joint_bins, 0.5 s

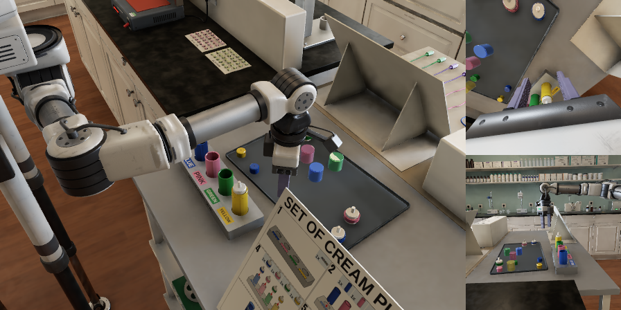R joints 94 99 -87 93 -80 93 -142, 605 -394 1015, -1 1 -100, -63 -78 0, 54. Torso joints 678. Base. Camera 226 -892 1654, 34 66 -67, 87 -49 -3

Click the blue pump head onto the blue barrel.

77 112 111 31 114 118 96 124 128 128 128 128
